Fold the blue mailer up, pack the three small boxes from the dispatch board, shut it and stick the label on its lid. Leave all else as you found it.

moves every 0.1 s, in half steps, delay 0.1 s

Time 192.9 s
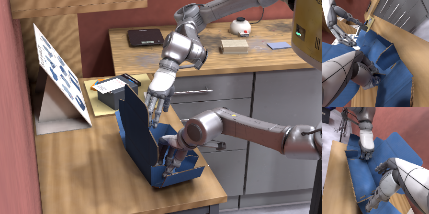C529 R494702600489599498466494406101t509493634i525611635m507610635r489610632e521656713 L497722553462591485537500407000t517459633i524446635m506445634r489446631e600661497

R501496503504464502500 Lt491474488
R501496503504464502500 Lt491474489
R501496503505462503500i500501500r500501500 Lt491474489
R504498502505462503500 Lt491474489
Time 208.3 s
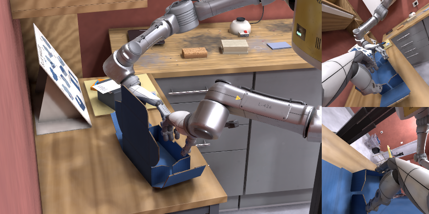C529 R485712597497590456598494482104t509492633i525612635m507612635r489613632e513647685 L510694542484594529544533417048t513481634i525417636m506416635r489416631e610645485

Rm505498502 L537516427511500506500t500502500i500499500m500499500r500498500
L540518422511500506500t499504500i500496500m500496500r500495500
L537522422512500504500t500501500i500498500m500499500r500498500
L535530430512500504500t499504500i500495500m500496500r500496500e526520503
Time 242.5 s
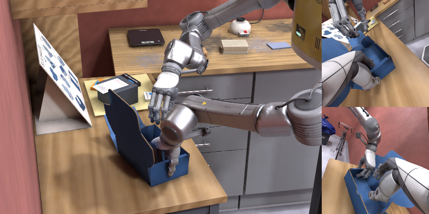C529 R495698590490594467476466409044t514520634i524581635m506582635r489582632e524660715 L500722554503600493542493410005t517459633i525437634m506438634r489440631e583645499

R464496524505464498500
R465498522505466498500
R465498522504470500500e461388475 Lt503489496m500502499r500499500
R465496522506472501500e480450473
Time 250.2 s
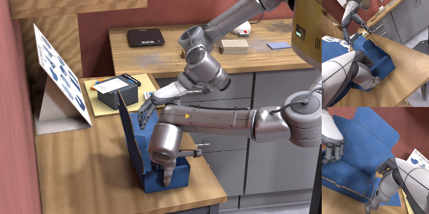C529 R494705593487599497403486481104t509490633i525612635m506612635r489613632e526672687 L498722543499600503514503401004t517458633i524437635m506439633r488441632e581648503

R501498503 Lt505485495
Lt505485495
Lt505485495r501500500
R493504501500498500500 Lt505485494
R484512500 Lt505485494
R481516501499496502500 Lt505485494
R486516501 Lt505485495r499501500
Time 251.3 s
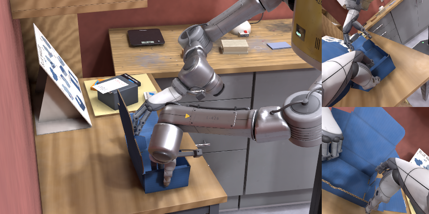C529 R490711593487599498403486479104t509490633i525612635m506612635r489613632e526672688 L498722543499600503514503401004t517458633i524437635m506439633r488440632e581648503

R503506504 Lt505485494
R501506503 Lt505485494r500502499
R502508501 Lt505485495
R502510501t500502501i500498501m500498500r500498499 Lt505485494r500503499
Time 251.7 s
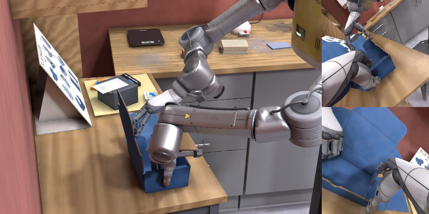C529 R490713593486599497403486479104t509490633i525612635m506612635r489613632e527673688 L498722543499600503514503401004t517458633i524437635m506439633r488440631e581648503

R501510503 Lt505485494m499505498r500501500
R501512503t500503501i500497501m500497501r500500499 Lt505485494
R501514503t500501500i500499500r500498500 Lt505485494
R501516503t500506502i500498501m500496502r500494500 Lt505485494r501500500
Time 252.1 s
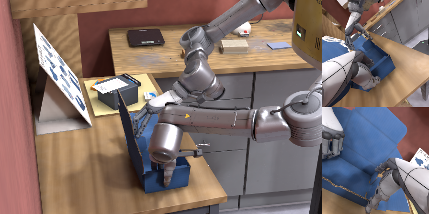C529 R490713593485599497404484479104t509490633i525609636m506613634r489611631e527674688 L498722543499600503514503401004t517458633i524437635m506439633r488440632e580648503

R501518503t500510502i500496501m500495501 L502504501t505485494
R500520504t500512503i500495502m500494502 Lt505485494
R498520504t500510502 Lt505485494
R498522504t499509501i500496500m500492502r500498500 Lt505485494r499500500
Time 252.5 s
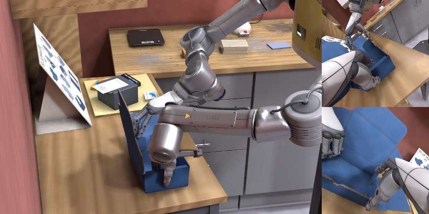C529 R490713592483599496404483479094t510498635i525604637m506612634r489605631e528674688 L498722543499600503514503401004t517458633i524437635m505439633r489440632e580648503

Rt499507501 Lt505485494
Rt499506501 Lt505485494
Rt499506501i500502499r500499501 Lt505485495r500502499
Rt499506501m500498502 Lt505486495
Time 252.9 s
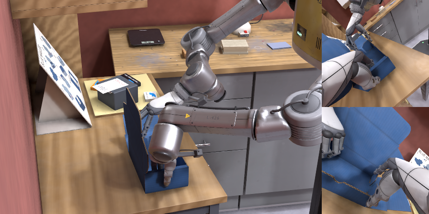C529 R490714592483598496404483479085t510500636i524597639m506605634r489604631e528674688 L498722543499600503514503401004t517458633i524437635m505439633r488440632e580648503

Rt499505500i500504498r500499500 Lt505485494r500501500
Rt499505500 Lt505485494
Rt499505500i501505498 Lt505487495i499509497m500504498
Rt499506501i501504498m500498502 Lt505491497i499507498m500502499r500499500
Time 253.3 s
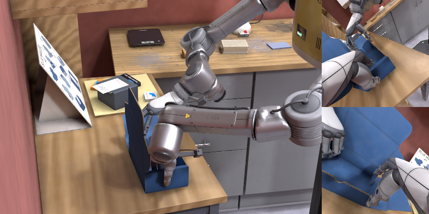C529 R490714592483598496404483479084t510500635i524596639m506605633r489602631e528674688 L498722543499600503514503401004t517458633i524436635m506438633r488440632e580648503

Rt499506501i501504498r500499500 Lt504493498i500506498m501501500
Rt499506501i500504498 L502506501t504495498i500505498
Rt499506500i500504498 L502508501t503496499i500504499m500500501r500501499
Rt499506500i500504498 L502510501t503497499
Rt499505500i500505498 L501510503t503498500i499503499
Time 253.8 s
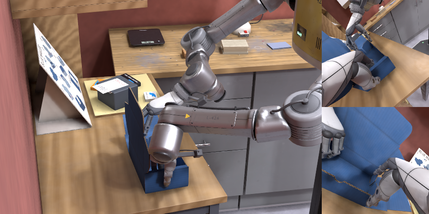C529 R490714592483598496404483479083t510501635i524595639m506605633r489602631e528674688 L498723543499600503514503401006t517459633i525436635m506437634r488440631e580649503

Rt499506501i500505498 Lt503498500i499504499r500499500
Rt499506501i501505498 Lt502498500i499503499r500501500
Rt499506501i501504498 L502504501t502497499i500504499m501499500
Rt499506500i501504498 Lt502497499
Rt499506500i500504498 Lt502497499
Rt499506500i500505498 Lt502497499
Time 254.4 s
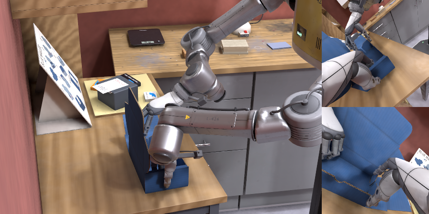C529 R490714592483598497404483479082t510501635i524595639m506605633r489602631e528674688 L498723543499600503514503401007t517460633i525436635m507437634r488441631e580649503

Rt499506501i500505498 Lt502497499
Rt499506501i500505498m500497502 Lt502497499
Rt499506501i500505498 Lt502497500
Rt499506500i501505498 L501500503t502497500
Rt499506500i501505498 L500496504t502498499i499503499r500499500
Rt499506500i501505498 Lt501499499i500501500r500499500
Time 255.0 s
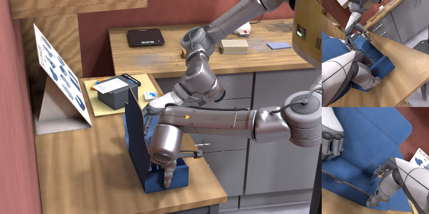C529 R490714592483598497404483479083t510501635i524595639m506605633r489602631e528674688 L498723543500600503514503401007t517461633i525437635m507437634r488440631e580649503

Rt499506501i500505498 L501498503t500500499i500499500
Rt499506501i500504498r500499500 Lm500499500
Rt499507501i500504498 Lt500501500i500499500m500498500r500499500
Rt499506500i500504497 Li500499500m500498500
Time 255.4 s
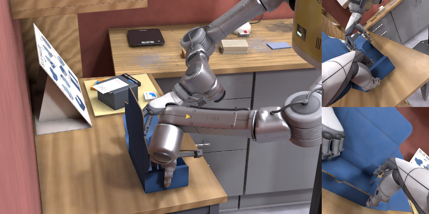C529 R490714592483598497404483479082t510501635i524595639m506605633r489601631e528674688 L498723543500600503514503401011t517462633i525435635m507435634r488439631e580649503

Rt499506500 Lt500502500i500498500m500497500r500497500
Rt499506500i500503498 Li500497500
Rt500508500i500501499m500496502r500498500
Rt500509500i500498500m500495502r500497500
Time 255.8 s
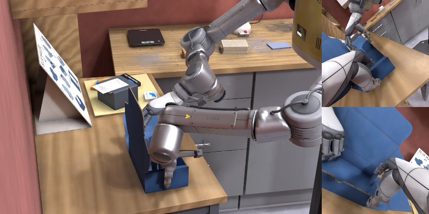C529 R490714592483598496404482479084t510501635i524598636m506605633r489600631e528674688 L498723543500600503514503401015t516463633i525431635m507433634r488437631e580649503

Rt500509500 Li500500499
Rt500507500m500494502r500498500
Rt500504500i501501499 Li500501499
Rt500502500i501503499m500495502 Li500501500
Rt500501500
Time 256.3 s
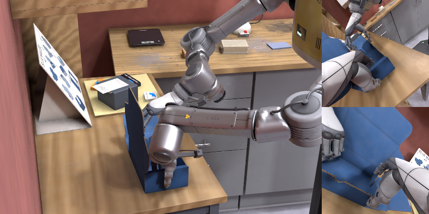C529 R490714592483598496404482479085t510500634i525598636m506605633r489597631e528674688 L498723543500600503514503401015t516463633i525431635m507433634r488436631e580649503

Rt500501500i500503500m500496502 Li500502500
hold
Rt499500500m500497502 Li500502500
Ri500501500
L499500502
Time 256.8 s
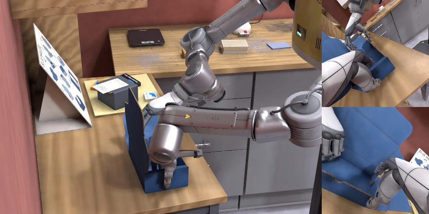C529 R490714592483598496404483479087t510499634i525601636m506604633r489597631e528674688 L498723543500600503514503401015t516463633i525432635m507433634r488436631e580649503

Rm500496502r500499500 L497502501
hold
Rr500499500
hold
Li500502500
Lt500501501i500499500m500501501r500503500
Lt500499501m500503501r500505500
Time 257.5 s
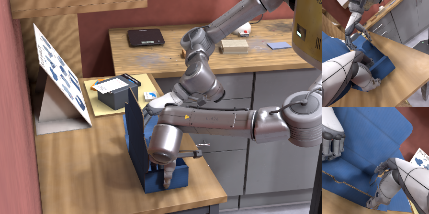C529 R490714592483598497404483479088t510499634i525601636m506604633r489596631e528674688 L498723543500600503514503401015t516464633i525432635m507433635r488437631e580649503

Lm500504500r500505500
Lt500497501m500505500r501500500
Lt501497500i500499500m500505500
Lt501496500m500502500
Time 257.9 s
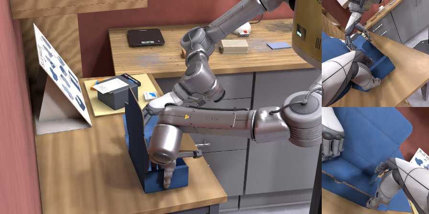C529 R490714592483598497404483479088t510499634i525601636m506604633r489596631e528674688 L498723543500600503514503401011t516462635i525431635m507438636r489439632e580649503

Lt500497499i500501500r500501500
Lt500493498i499503500m499501499
Lt501489496i499506499m499503498r500502499
Lt501490496r500500499
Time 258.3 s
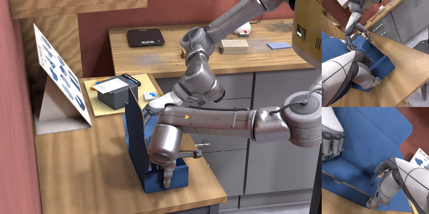C529 R490714592483598497404483479088t510499634i525601636m506604633r489596631e528674688 L498723543500600503514503401006t517459634i524435635m506438635r489440631e580649503

Lt500490497i500504499m500504499r500502499
Lt500491497r500501500
Lt500491497
Lt500491497m500504498
Lt500491497
Lt500486496i499504499m500505498r500502499
L500498504500496500500t501479492i499508497m500507497
L499498506t501487495i499505498m500504498
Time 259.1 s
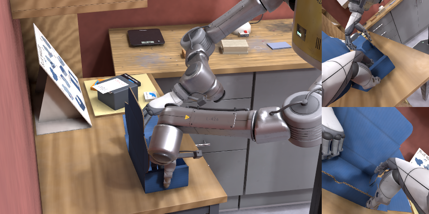C529 R490714592483598497404483479088t510499634i525601636m506604633r489596631e528674688 L498723543500600503515503401004t517459634i524437634m507439635r489441631e580649503

L498498508500496500500t500498499i501500500m500501500r500500501
L498498508500494500500t500500499i500499500m499500500
L498498508500494500500t500499500m500499500r500499500
L496498507500496500500
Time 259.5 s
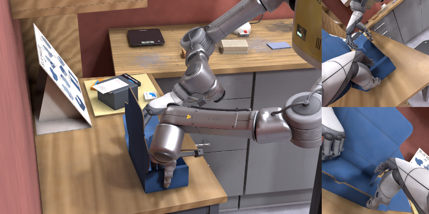C529 R490714592483598497404483479088t510499634i525601636m506604633r489596631e528674688 L498723544500600503519503402009t516463634i524436634m506439635r489441632e581649503

L497498505500496500500t501497499i500499500
L497498505499494502500t500498499i500496501m500497500r500497500
L497498505499494502500t500502499i500493501m500492500r500493500
L497498505500496500500t500498499i500497501m500495500r500496500
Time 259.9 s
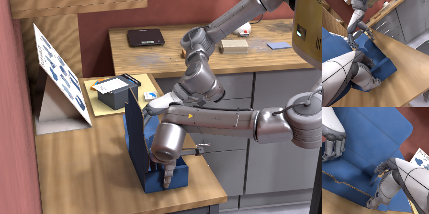C529 R490714592483598497404483479088t510499634i525601636m506604633r489596631e528674688 L497723545499600503522503403017t516467635i524432635m507434635r489437631e582649502

L499498506500496500500t500501498i500495500m500495500r500494500
L500496504498494504500m500498500r500495500
L501490503496492516500t500503499i500493500m500495500r500492500
L504486502492492527500i500496501m500497500r500496500
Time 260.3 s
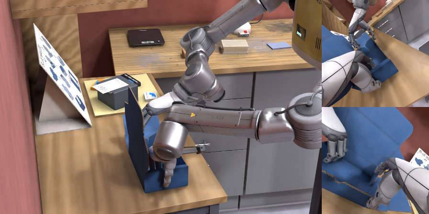C529 R490714592483599496404483479088t510499634i525601636m506604633r489596631e528674688 L497722545494600501526503404026t515470633i524426635m507429635r489429631e585648500

L506484501491492534500
L506482501492492536500t500500501i500502500m500501500
L506486501492490536500t500499500e551502473
L506490501493490535500t501491499i500506499m500503499r500501500
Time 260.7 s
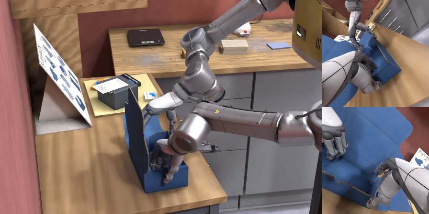C529 R490714592483599497404483479088t510499634i525601636m506604633r489596631e528674688 L497718545466594492533504406027t515470634i524426635m507428635r489427631e596648493

L506492501494492536500t500492498m500503499
L505494503493492537500t500495499r500505500
L504492502492490536500t500495499i500503499m500502500r500505500
L503494504492490536500t500494499i500503499m500502500
